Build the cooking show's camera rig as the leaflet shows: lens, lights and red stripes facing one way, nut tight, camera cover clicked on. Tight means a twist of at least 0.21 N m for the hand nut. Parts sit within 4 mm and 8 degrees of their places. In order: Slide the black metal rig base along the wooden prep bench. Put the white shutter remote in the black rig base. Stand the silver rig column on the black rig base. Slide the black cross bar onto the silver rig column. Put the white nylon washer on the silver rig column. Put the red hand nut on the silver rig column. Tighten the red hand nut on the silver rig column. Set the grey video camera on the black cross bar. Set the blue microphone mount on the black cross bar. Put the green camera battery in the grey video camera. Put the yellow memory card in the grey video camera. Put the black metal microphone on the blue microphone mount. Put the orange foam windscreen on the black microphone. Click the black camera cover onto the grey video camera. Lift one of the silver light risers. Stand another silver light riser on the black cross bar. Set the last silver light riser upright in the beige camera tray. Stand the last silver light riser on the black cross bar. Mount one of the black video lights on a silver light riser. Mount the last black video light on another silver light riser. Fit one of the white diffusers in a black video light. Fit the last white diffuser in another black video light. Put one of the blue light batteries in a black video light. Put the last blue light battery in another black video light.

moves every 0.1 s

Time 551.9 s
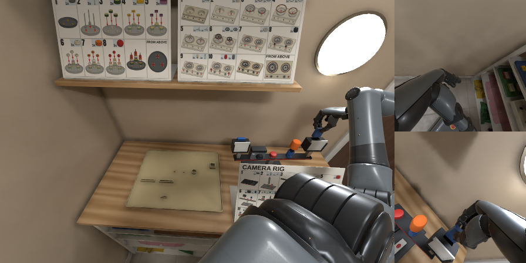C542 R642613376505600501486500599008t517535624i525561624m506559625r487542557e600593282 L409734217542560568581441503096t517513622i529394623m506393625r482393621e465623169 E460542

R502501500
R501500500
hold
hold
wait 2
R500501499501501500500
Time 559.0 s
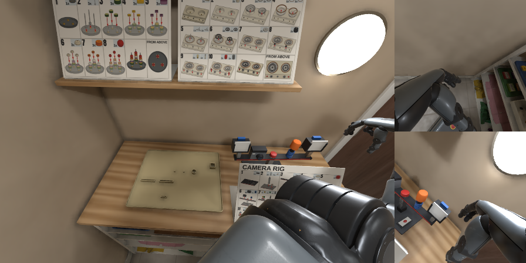C542 R663608352504600503491497600080t517499624i528595625m506595625r487540567e604590271 L409734217542560568581441503096t517513622i529394623m506393625r482393621e465623169 E460542

R484508509500503500500
R479510512500504500500
R474513515500504500500
R472514516500504500500
R475514514500503500500
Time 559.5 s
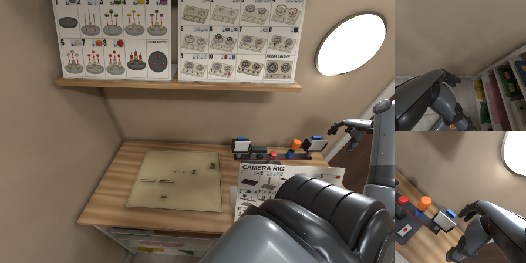C542 R651614359504600502498498600080t517499624i528595625m506595625r487540567e599598270 L409734217542560568581441503096t517513622i529394623m506393625r482393621e466623169 E460542

R480513512500503500500
R486510508
R491507505500501500500
R495504502
R498502501
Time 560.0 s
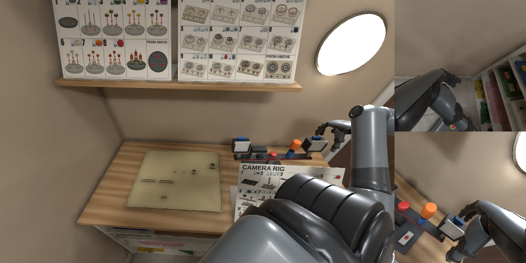C542 R644619363505600502501498600080t517499624i528595625m506595625r487540567e596602270 L409734217542560568581441503096t517513622i529394623m506393625r482393621e465623169 E460542

hold
R500500500
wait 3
R499501500
R499503500
R500505500
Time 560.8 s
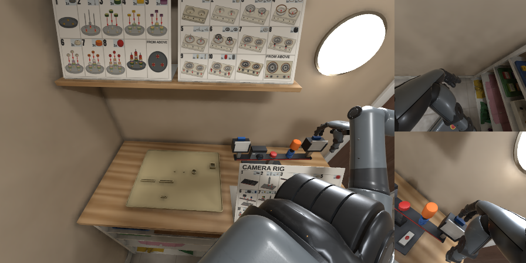C542 R644620364505600502501498600080t517499624i528595625m506595625r487540567e596603270 L409734217542560568581441503096t517513622i529394623m506393625r482393621e465623169 E460542

R500505500
R501504500
R501502500
R501501500
R502501500
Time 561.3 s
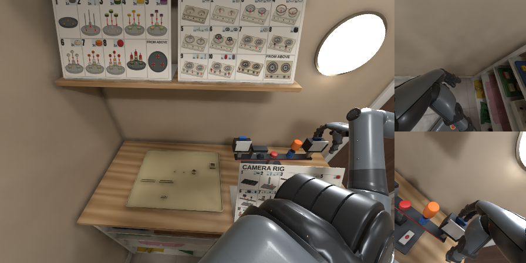C542 R644622364505600502501498600080t517499624i528595625m506595625r487540567e595603270 L409734217542560568581441503096t517513622i529394623m506393625r482393621e465623169 E460542

R502501500
R502501500
R502502500
R502502500
hold
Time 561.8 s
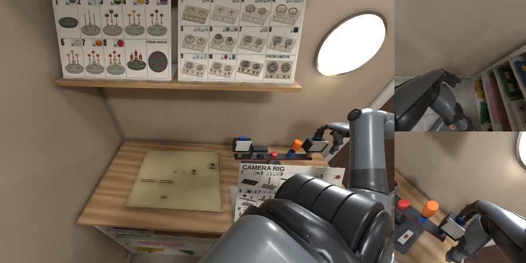C542 R645622364505600502501498600080t517499624i528595625m506596624r487540567e596603270 L409734217542560568581441503096t517513622i529394623m506393625r482393621e465623169 E460542

hold
hold
Rm500499500
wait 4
R500500500
hold
hold
hold
R500499500
hold
hold
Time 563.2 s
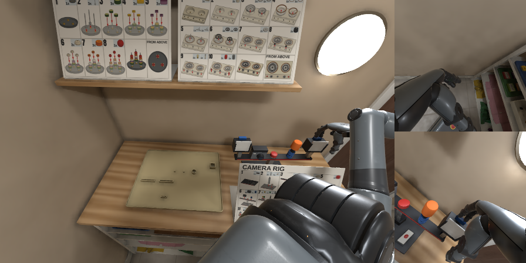C542 R645622364505600502501498600080t517499624i528595625m506595624r487540567e596603270 L409734217542560568581441503096t517513622i529394623m506393625r482393621e466623169 E460542

R500499500
hold
R500498500
R500498500
R500498500
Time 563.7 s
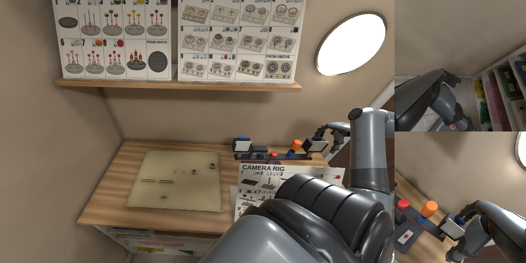C542 R645622364505600502501498600080t517499624i528595625m506595624r487540567e596602270 L409734217542560568581441503096t517513622i529394623m506393625r482393621e465623169 E460542

R500497500
R500496500
R500496500
R500497500
R500498500
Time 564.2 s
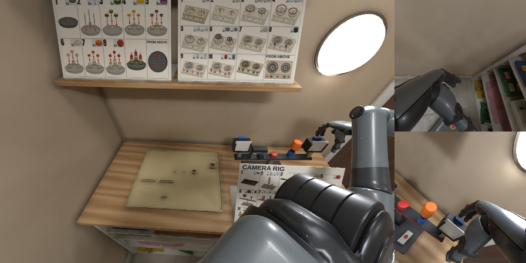C542 R645620364505600502501498600080t517499624i528595625m506595624r487540567e596602270 L409734217542560568581441503096t517513622i529394623m506393625r482393621e465623169 E460542

hold
hold
hold
R500493500
R501486499
R504480494
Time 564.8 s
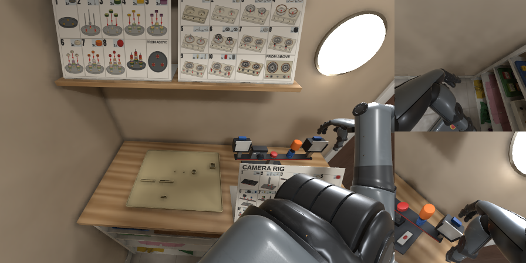C542 R645617363505600502501498600080t517499624i528595625m506595624r487540567e597601271 L409734217542560568581441503096t517513622i529394623m506393625r482393621e465623169 E460542

R509477489
R517479479
R524483471
R528486467
R527487468
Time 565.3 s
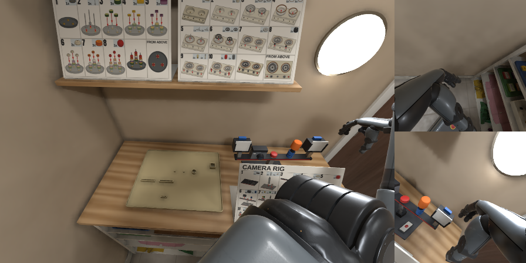C542 R657606349505600502501498600080t517499624i528595625m506595624r487540567e601596266 L409734217542560568581441502096t517513622i529394623m506393625r482393621e465623169 E460542

R523489473
R518492478
R513495485
R508497491
R504498495
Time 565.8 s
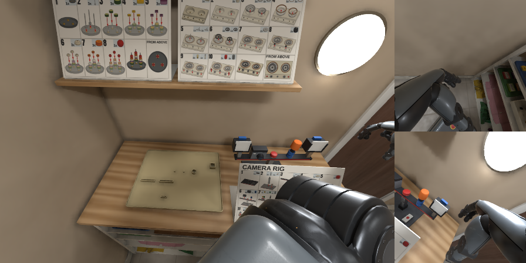C542 R665602340505600502501497600080t517499624i528595625m506595624r487540567e604592263 L409734217542560568581441503096t517513622i529394623m506393625r482393621e465623169 E460542

R502499497
hold
hold
R500500500
hold
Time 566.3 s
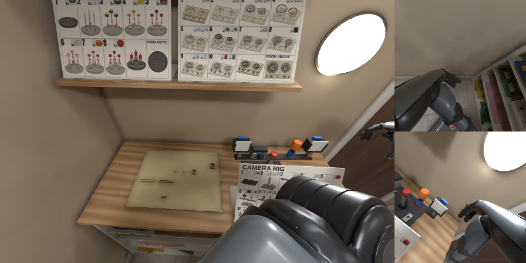C542 R665602340505600502501498600080t517499624i528595625m506595624r487540567e604592263 L409734217542560568581441503096t517513622i529394623m506393625r482393621e465623169 E460542

hold
hold
hold
hold
hold
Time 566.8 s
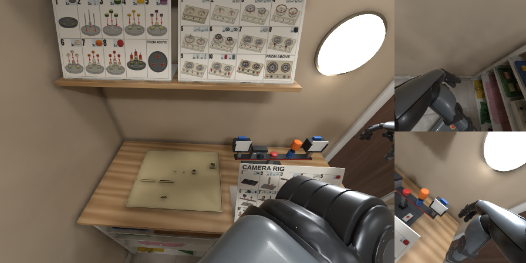C542 R665602340505600502501498600080t517499624i528595625m506595624r487540567e604592263 L409734217542560568581441503096t517513622i529394623m506393625r482393621e465623169 E460542

done
